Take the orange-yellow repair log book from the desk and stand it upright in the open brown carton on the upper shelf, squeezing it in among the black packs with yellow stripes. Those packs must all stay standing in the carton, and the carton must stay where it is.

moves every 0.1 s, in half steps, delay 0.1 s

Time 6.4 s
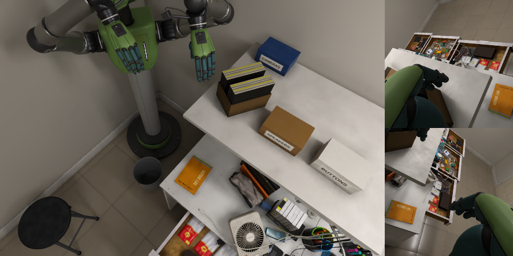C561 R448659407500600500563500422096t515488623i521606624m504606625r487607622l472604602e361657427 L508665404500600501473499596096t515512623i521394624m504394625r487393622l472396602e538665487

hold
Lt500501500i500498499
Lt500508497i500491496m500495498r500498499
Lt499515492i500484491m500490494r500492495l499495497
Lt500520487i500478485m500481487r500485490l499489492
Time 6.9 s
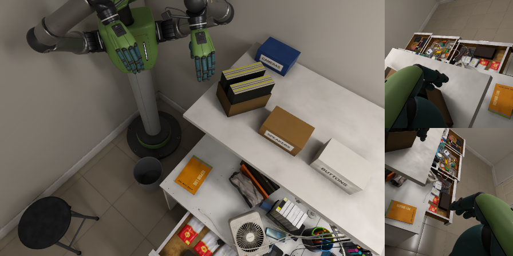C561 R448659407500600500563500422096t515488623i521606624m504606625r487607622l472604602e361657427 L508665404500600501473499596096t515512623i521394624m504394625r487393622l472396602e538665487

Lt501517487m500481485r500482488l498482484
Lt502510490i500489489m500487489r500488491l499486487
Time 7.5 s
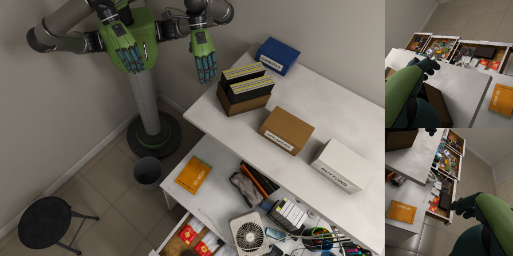C561 R448659407500600500563500422096t515488623i521606624m504606625r487607622l472604602e361657427 L508665404500600501473499596096t516536607i521370607m504370608r487372607l470377586e538665487

R482502499 L485516508500498500500
R461504498 L466534515500494500500
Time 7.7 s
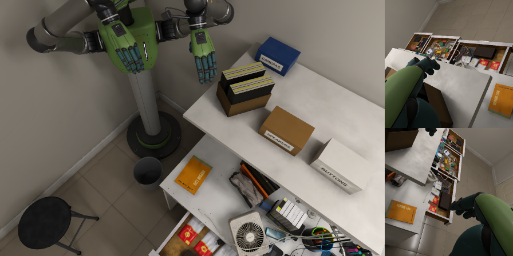C561 R448659407500600500563500422096t515488623i521606624m504606625r487607622l472604602e361657427 L508665405500600501473499596096t515536606i521370607m504370608r487369605l470377586e538665488

R440506496 L447554521500492500500
R422506495 L430574529500490500500
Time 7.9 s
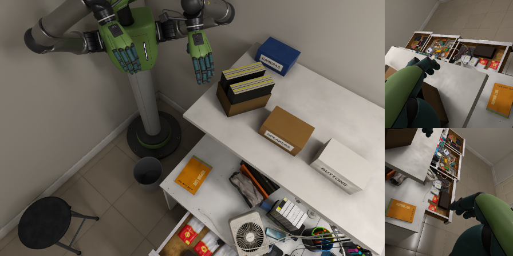C561 R445659407500600500563500422096t515488623i521606624m504606625r487607622l472604602e357658427 L506667406500600501472500596096t515536606i521370607m504370608r487369605l470377586e539666488

R409506495 L420588534500488500500e506508502
R401508497 L424596529502486501500e500506494
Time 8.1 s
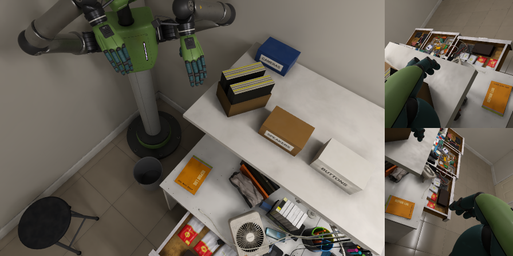C561 R436660406500600500563500422096t515488623i521606624m504606625r487607622l472604602e350660427 L497676409501600500468500595096t515536606i521370607m504370608r487369605l470377586e541668488

R395510495 L433602519502486501500e497508482
R395510493 L444614506501484503500e494514471
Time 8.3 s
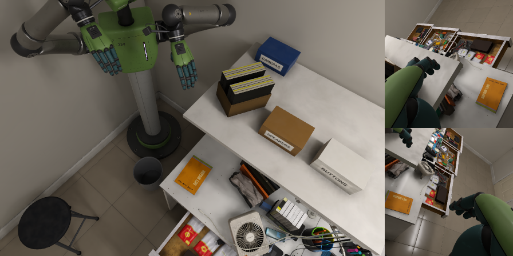C561 R425661406500600500563500422096t515488623i521606624m504606625r487607622l472604602e341663427 L489687413501600500463500593096t515536606i521370607m504370608r487369605l470377586e541668488

R399508494 L458620495499484502500e492520464
R409508495 L471624485500482500500e490526457
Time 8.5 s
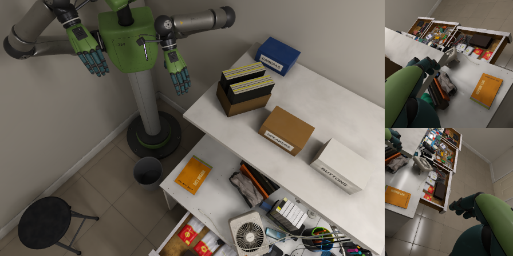C561 R413662405500600500563500422096t515488623i521606624m504606625r487607622l472604602e332667428 L483699414500600501457500590096t515536606i521370607m504370608r487369605l470377586e540670485

R418508496 L480628477500482500500e488530450
R439506496 L489626467499482502500e488536450
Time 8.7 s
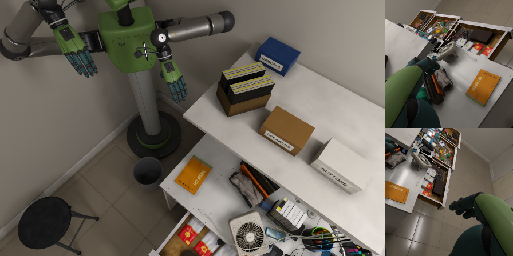C561 R403663405500600500563500422096t515488623i521606624m504606625r487607622l472604602e324671430 L479713412501600500452500587096t515536606i521370607m504370608r487369605l470377586e539672481

R459502498 L501624463499482502500e488544450
R477500499 L510624455500482500500e489550448
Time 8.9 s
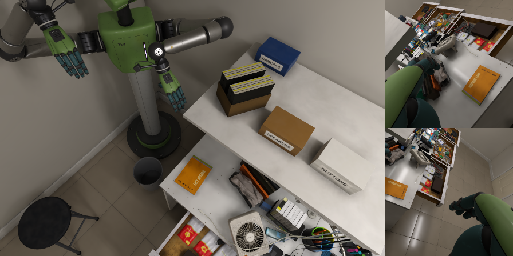C561 R397664405500600500563500422096t515488623i521606624m504606625r487607622l472604602e319673432 L478723410500600500447500585096t515536606i521370607m504370608r487369605l470377586e538676475

L515624450500484500500e486554450
L520620448500484500500e487556454
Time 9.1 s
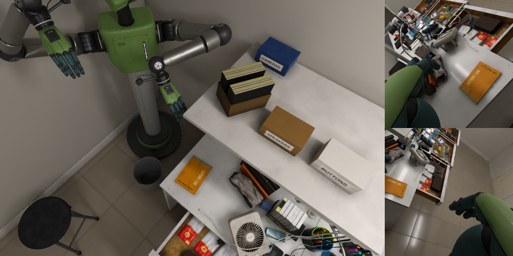C561 R393664405500600500563500422096t515488623i521606624m504606625r487607622l472604602e318674432 L478737406500600500442500581096t515536606i521370607m504370608r487369605l470377586e537682469

L528616444500484500500e486560458
L533612439500484500500e485562462
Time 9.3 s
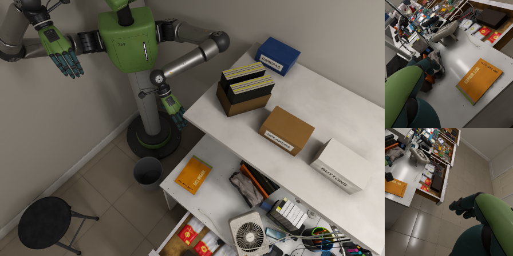C561 R393664405500600500563500422096t515488623i521606624m504606625r487607622l472604602e318674432 L481753399500600501436499577096t515536606i521370607m504370608r487369605l470377585e535688464

L538606437498484499500e485560466
R500500500 L543608434498484499500e483562467
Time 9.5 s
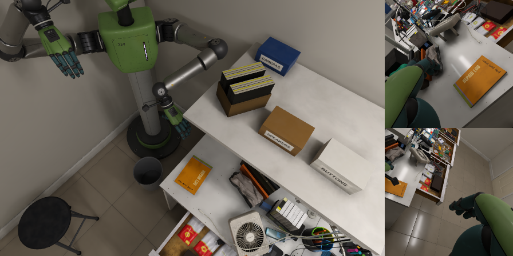C561 R393664405500600500563500422096t515488623i521606624m504606625r487607622l472604602e318674432 L484765392500600501431499573096t515536606i521370607m504370608r487369605l470377585e533694460

L546608433497484501500e478564468
L547604431497484501500e474566469
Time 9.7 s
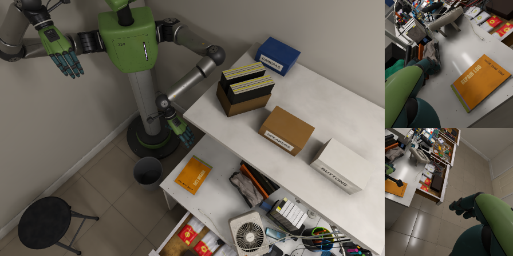C561 R393664405500600500563500422096t515488623i521606624m504606625r487607622l472604602e318674432 L487774387500600501428499569096t515536606i521370607m504370608r487369605l470377585e531701456

L548604431498484499500e466570469
L545598434498486499500e463568470
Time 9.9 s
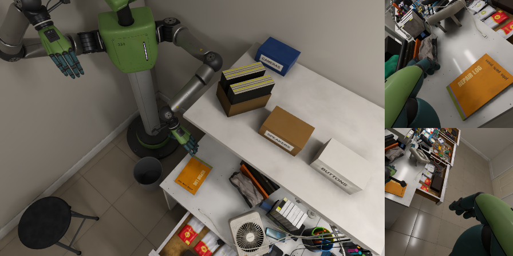C561 R393664405500600500563500422096t515488623i521606624m504606625r487607622l472604602e318674432 L492786380500600501424499565096t515536606i521370607m504370608r487369605l470377586e529708453

L539586443498488499500e462564474
L530564457498490499500e466550481
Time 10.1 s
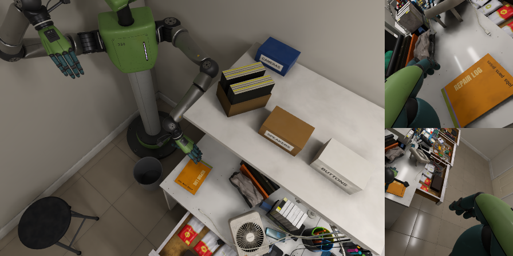C561 R393664405500600500563500422096t515488623i521606624m504606625r487607622l472604602e318674432 L498800371500600501420499560096t515536606i521370607m504370608r487369605l470377585e524716450

L521540471498494499500
L514520483498496499500
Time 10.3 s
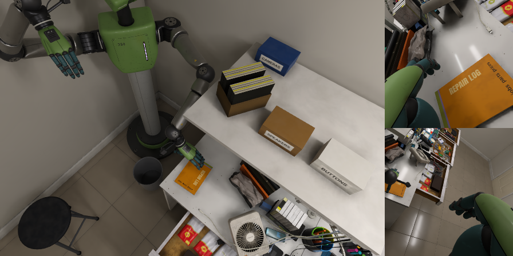C561 R393664405500600500563500422096t515488623i521606624m504606625r487607622l472604602e318674432 L501808367500600501418499557096t515536606i521370607m504370608r487369605l470377586e521722447

L504508493
hold
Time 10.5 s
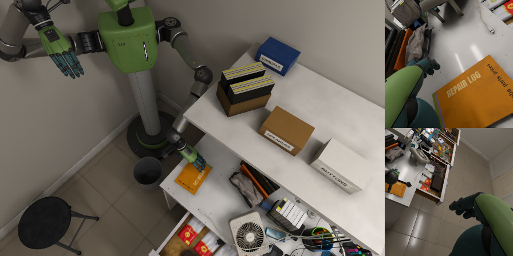C561 R393664405500600500563500422096t515488623i521606624m504606625r487607622l472604602e318674432 L503810365500600500417500556096t515536606i521370607m504370608r487369605l470377585e519724447

hold
L508514494
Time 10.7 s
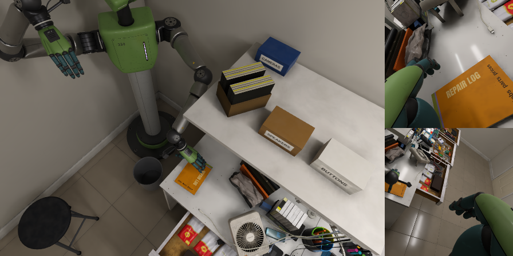C561 R393664405500600500563500422096t515488623i521606624m504606625r487607622l472604602e318674432 L503811364500600500417500555096t515536606i521370607m504370608r487369605l470377585e519724447

L516532488
L526558483
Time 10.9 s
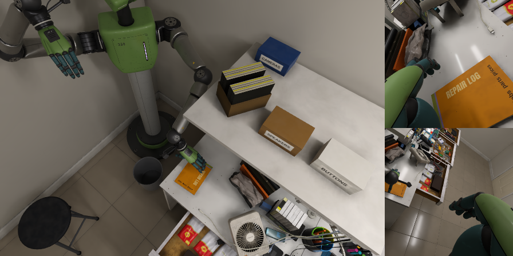C561 R393664405500600500563500422096t515488623i521606624m504606625r487607622l472604602e318674432 L504812364500600500417500555096t515536606i521370607m504370608r487369605l470377585e518725447

L532574476
L530578478
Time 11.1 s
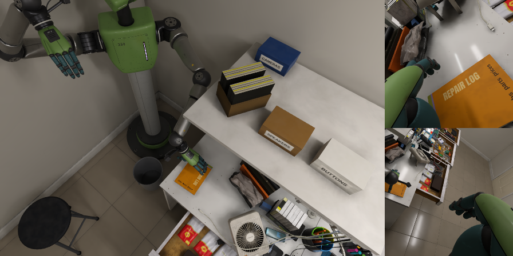C561 R393664405500600500563500422096t515488623i521606624m504606625r487607622l472604602e318674432 L507817362500600500417500555096t515536606i521370607m504370608r487369605l470377585e516730446

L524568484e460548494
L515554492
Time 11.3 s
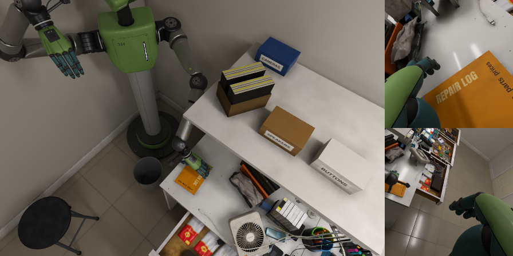C561 R393664405500600500563500422096t515488623i521606624m504606625r487607622l472604602e318674432 L509824360500600500417500555096t515536606i521370607m504370608r487369605l470377585e512737446

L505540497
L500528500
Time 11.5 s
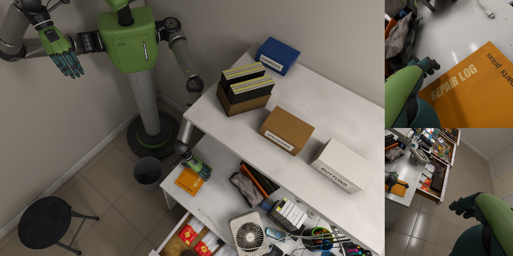C561 R393664405500600500563500422096t515488623i521606624m504606625r487607622l472604602e318674432 L512832359500600500417500556096t515536606i521370607m504370608r487369605l470377585e508741445

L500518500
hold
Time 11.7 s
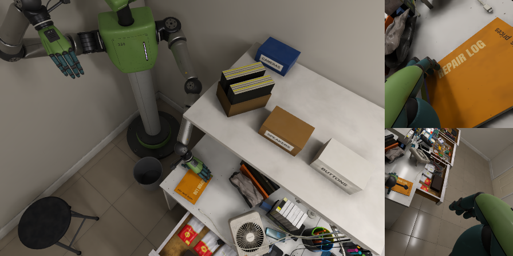C561 R393664405500600500563500422096t515488623i521606624m504606625r487607622l472604602e318674432 L512835358500600500417500555096t515536606i521370607m504369607r487369605l470377585e506743445

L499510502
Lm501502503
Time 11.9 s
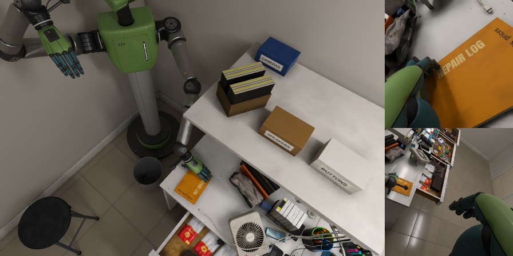C561 R393664405500600500563500422096t515488623i521606624m504606625r487607622l472604602e318674432 L512835358501600499417502555096t515536606i521370607m503368606r487369605l470377585e506744445

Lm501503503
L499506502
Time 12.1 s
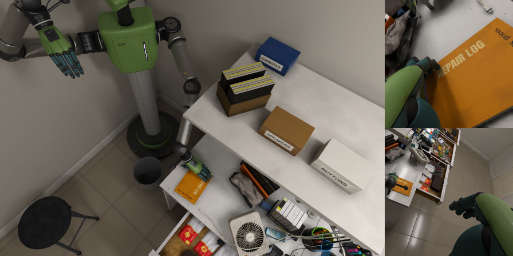C561 R393664405500600500563500422096t515488623i521606624m504606625r487607622l472604602e318674432 L512836358502600499417502555096t515536606i521370607m503368606r487369605l470377585e505744445

L499496502m501504504
L499484502m501505504
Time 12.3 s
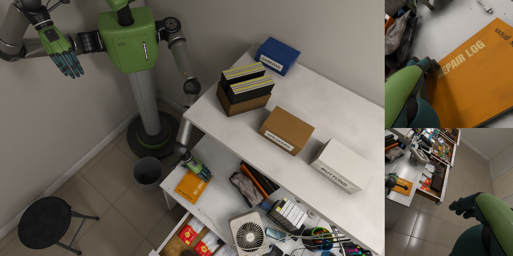C561 R393664405500600500563500422096t515488623i521606624m504606625r487607622l472604602e318674432 L512835358502600499417502555096t515536606i521370607m504367607r487369605l470377585e505744445

L499466502
L499454502m500501500
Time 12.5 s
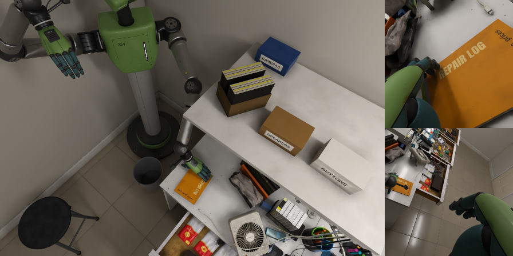C561 R393664405500600500563500422096t515488623i521606624m504606625r487607622l472604602e318674432 L512833358501600499417501555096t515536606i521370607m505371610r487369605l470376585e507743445

L502456501m499498498
L500470500
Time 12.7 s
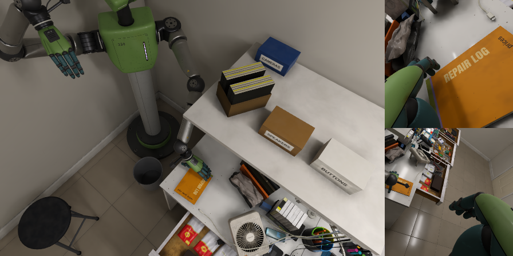C561 R393664405500600500563500422096t515488623i521606624m504606625r487607622l472604602e318674432 L512829359500600499417501555096t515536606i521370607m505372610r487369605l470376585e510739445

L500486500
hold
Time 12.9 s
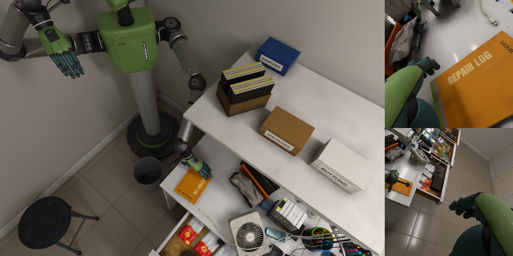C561 R393664405500600500563500422096t515488623i521606624m504606625r487607622l472604602e318674432 L512826359500600500417500555096t515536606i521370607m504370608r487369605l470376585e512737446

L500498500
hold
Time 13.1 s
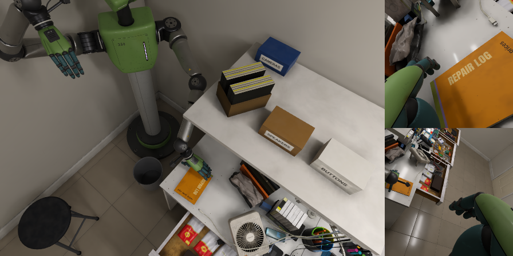C561 R393664405500600500563500422096t515488623i521606624m504606625r487607622l472604602e318674432 L512825359500600500417500555096t515536606i521370607m504370608r487369605l470376585e512737446

L503500499
L511508491497502503500
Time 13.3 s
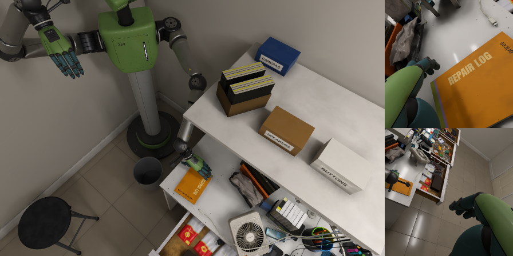C561 R393664405500600500563500422096t515488623i521606624m504606625r487607622l472604602e318674432 L512825359500600500417500555096t515536606i521370607m504370608r487369605l470376585e512736446

L517516484492502506500
L525526480489500507500
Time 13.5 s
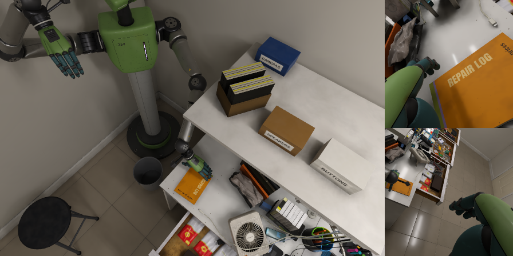C561 R393664405500600500563500422096t515488623i521606624m504606625r487607622l472604602e318674432 L513826358499600499417500556096t515536606i521370607m504370608r487369605l470376585e512737446

L525534479487500507500
L515536486492500506500
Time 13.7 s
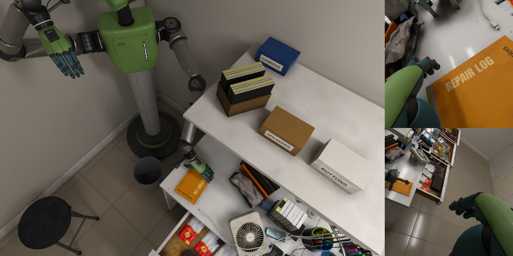C561 R393664405500600500563500422096t515488623i521606624m504606625r487607622l472604602e318674432 L516829355496600494417500556096t515536606i521370607m504370608r487369605l470376585e512740446

L506534495
L501526498
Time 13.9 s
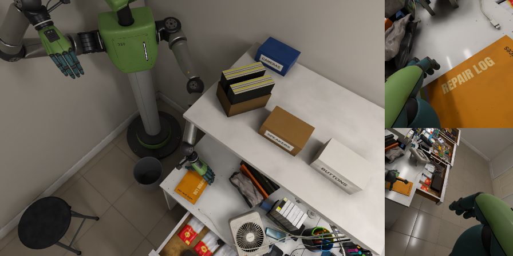C561 R393664405500600500563500422096t515488623i521606624m504606625r487607622l472604602e318674432 L517833354494599492417499556096t515536606i521370607m504370608r487369605l470376585e510744447

L500518500
L500508500
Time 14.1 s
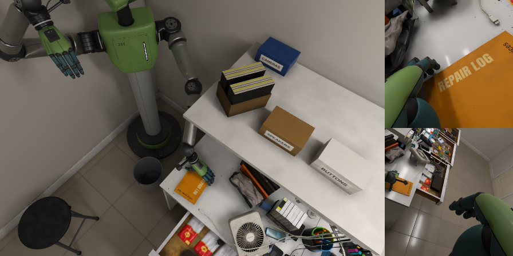C561 R393664405500600500563500422096t515488623i521606624m504606625r487607622l472604602e318674432 L517836353494599492417499556096t515536606i521370607m504370608r487369605l470376585e507746447

L500502500
hold
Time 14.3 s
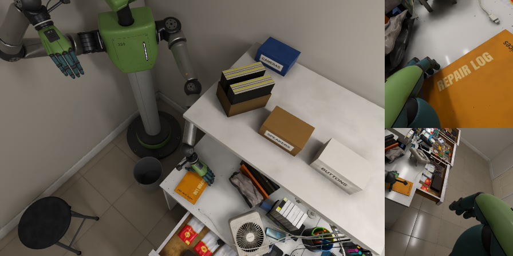C561 R393664405500600500563500422096t515488623i521606624m504606625r487607622l472604602e318674432 L517836353494599492417500556096t515536606i521370607m504369608r487369605l470376585e506747447

hold
Lt500495505i500506505m501506505r500506505l502505506
Lt500489510i500512510m500511510r500512510
Lt500493507i500501501m500501501r500506505l501503503
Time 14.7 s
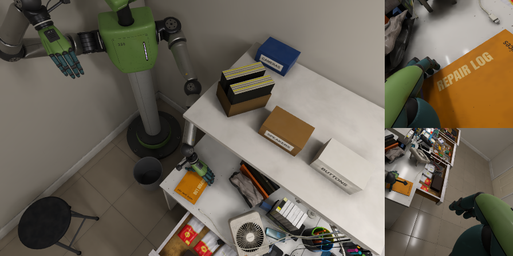C561 R393664405500600500563500422096t515488623i521606624m504606625r487607622l472604602e318674432 L517836353494599492417500556096t515536607i521371608m504370608r487370606l470377586e506747447

Lt500497501i500500499m500502500r500503502l500501501
Lr500500499
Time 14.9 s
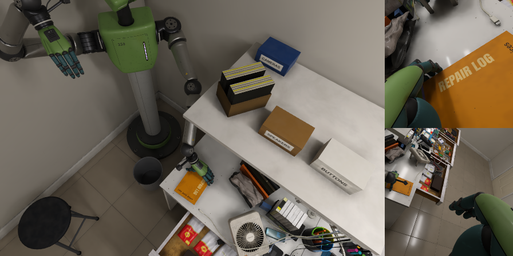C561 R393664405500600500563500422096t515488623i521606624m504606625r487607622l472604602e318674432 L517836353495599491417501556096t516532612i521376613m503372612r487376611l471381591e507747447

Lt499495502i500504502m500504502r500503501l500501501
Lr500502501
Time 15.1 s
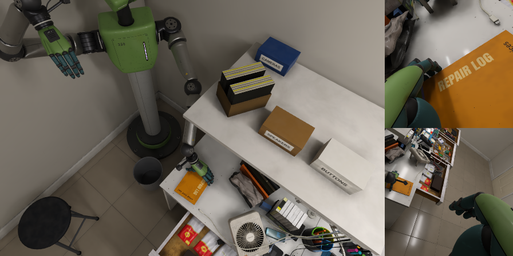C561 R393664405500600500563500422096t515488623i521606624m504606625r487607622l472604602e318674432 L517836353494599492417500556096t516532611i521375610m504372610r487375610l471382592e506747447

hold
L495506503500504500500t500497502
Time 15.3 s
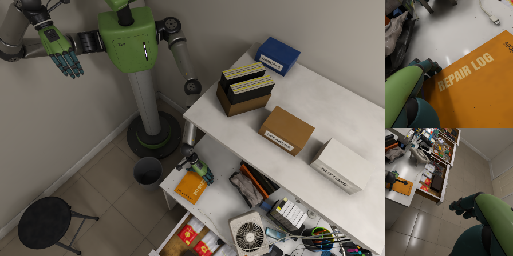C561 R393664405500600500563500422096t515488623i521606624m504606625r487607622l472604602e318674432 L517836353494599492417500556096t515531611i521376611m503372611r487375610l472384593e506747447

L489506507500510500500e516488503
L479506512499522502500
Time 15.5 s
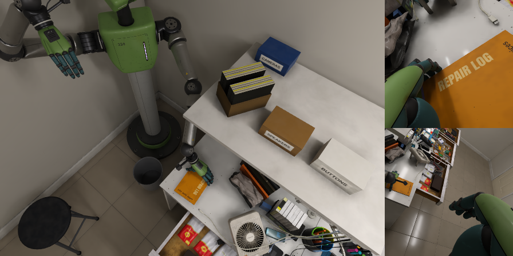C561 R393664405500600500563500422096t515488623i521606624m504606625r487607622l472604602e318674432 L517836353495599491418501558096t516530612i521375611m503373611r487375610l472384593e507747447

L469506520499536502500
L459506525502546501500
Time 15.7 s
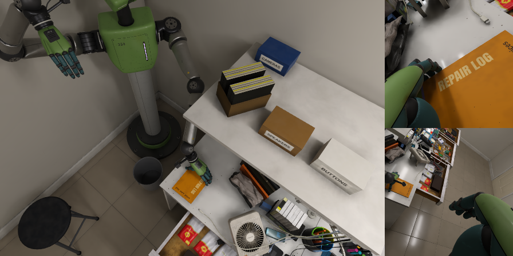C561 R393664405500600500563500422096t515488623i521606624m504606625r487607622l472604602e318674432 L514836355494599492424501565096t516530612i521375611m503373611r487375610l472384593e510744447

L456504526502550501500
L456504526500552500500t498497502m501503502r501502501e539480516
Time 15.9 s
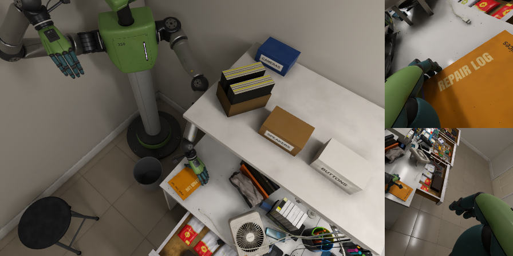C561 R393664405500600500563500422096t515488623i521606624m504606625r487607622l472604602e318674432 L510836357493600493437500577096t516530612i521375611m503373611r487375610l472384593e516742449

L458504527499550502500e531480514
L463504524501542503500
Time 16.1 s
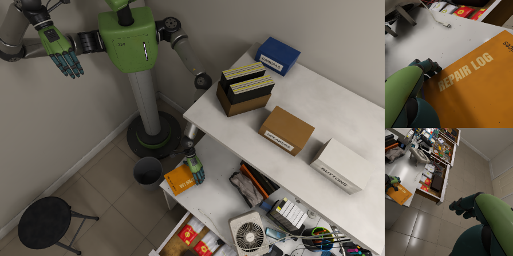C561 R393664405500600500563500422096t515488623i521606624m504606625r487607622l472604602e318674432 L506836360492600495452501588096t516530612i521375611m503373612r487375610l472384593e520740451

L474504517500532500500
L484506512500520500500
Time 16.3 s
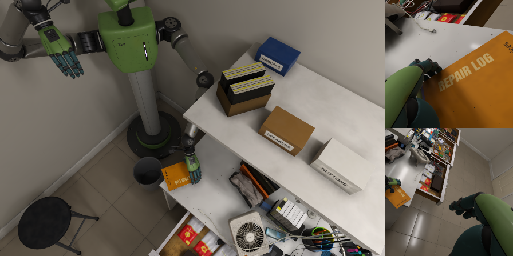C561 R393664405500600500563500422096t515488623i521606624m504606625r487607622l472604602e318674432 L502836362490599496465500594096t515530612i521376611m503373612r487375610l472384593e522738452

hold
hold
